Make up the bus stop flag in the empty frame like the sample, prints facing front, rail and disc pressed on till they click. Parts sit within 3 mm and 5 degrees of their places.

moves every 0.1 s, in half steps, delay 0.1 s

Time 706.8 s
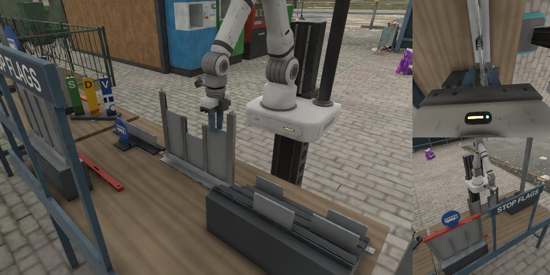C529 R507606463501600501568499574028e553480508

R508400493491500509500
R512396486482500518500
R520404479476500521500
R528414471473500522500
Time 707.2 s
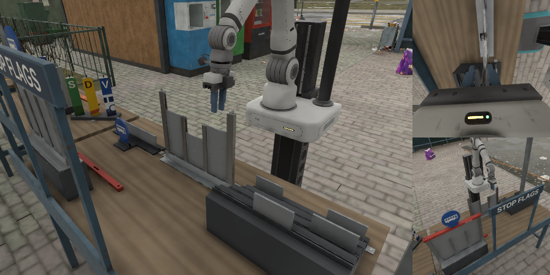C529 R508587461491599491567512573028e564475518

R545434460472500520500
R564456445471500512500
R578484438478498504500
R583514437486498497500
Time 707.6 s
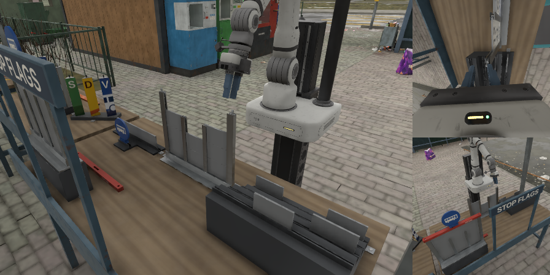C529 R521575450480594471564535568028e579473533

R582538438490498493500
R581554442494496490500
R577562445494496490500
R576566447496498489500
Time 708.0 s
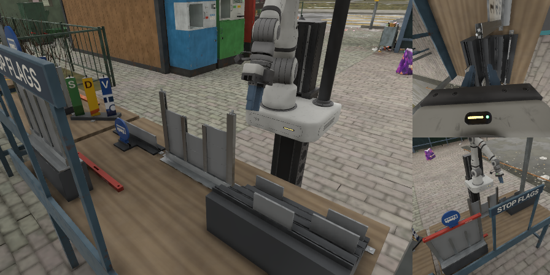C529 R536583439484593466565536567028e577473529

R575568448498498490500
R573570447498498490500
R573572449500498491500
R574572450505498489500
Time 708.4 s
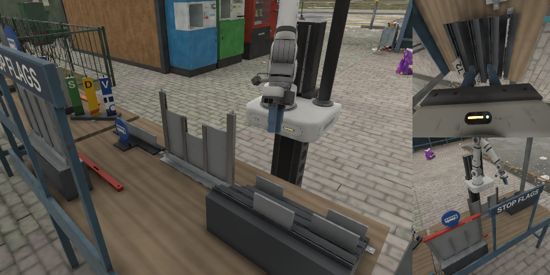C529 R553599427491593464566532568028e573476510

R574572450510498489500
R573572452509498491500
R573570452508498493500
R573570452508498493500
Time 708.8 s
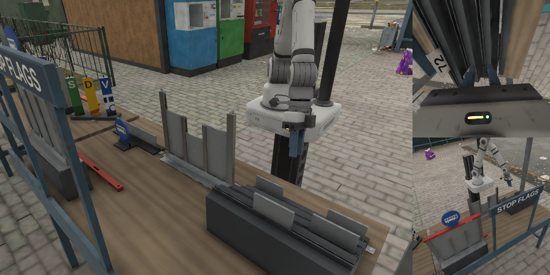C529 R569613417497595470567524570028e575483490

R573570452510498494500
R573570454514500494500
R572568455521500495500
R571568457526500497500
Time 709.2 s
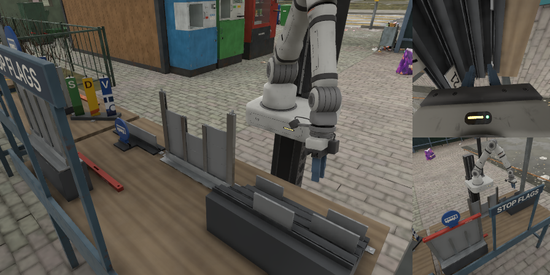C529 R584628407500598481568514572028e581494472

R570568459527498500500
R568566458524498501500
R558556464518500500500
R543542472509500500500
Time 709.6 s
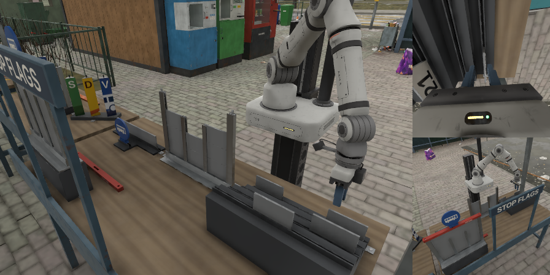C529 R596640399500600497567502574028e588506460

R526524484503500499500
hold
hold
hold
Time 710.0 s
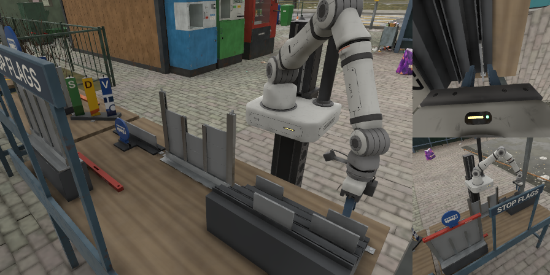C529 R601645397500600500567500574028e592513454

R500500500
R500502500
R499512502
R499524502
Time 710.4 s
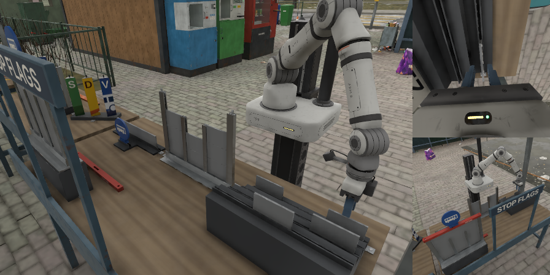C529 R601646397500600500567500574028e592513454

R501536503
R502540501500502500500
R500536500
R500524500
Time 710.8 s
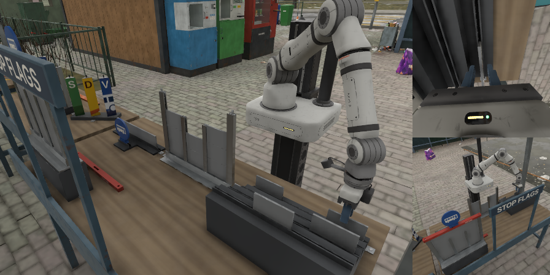C529 R601653397500600500568500574028e592518450

R500512500
hold
hold
R500500500500500500472
hold
